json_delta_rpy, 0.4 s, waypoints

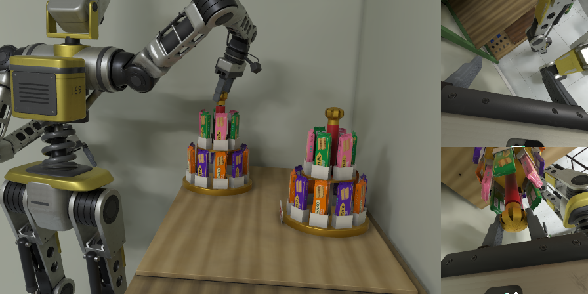R 265 -373 1146, 4 34 -94, -99 11 0, 39. L 212 113 858, -5 -62 -78, -82 47 -32, 110. Base. Camera -1115 -844 1292, 93 31 -20, 33 -94 4

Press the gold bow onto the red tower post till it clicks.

{"right": {"position": {"x": -0.2, "y": -0.9, "z": -5.3}, "grip": 0.31}, "left": {"position": {"x": 0.0, "y": 0.1, "z": 0.0}}}
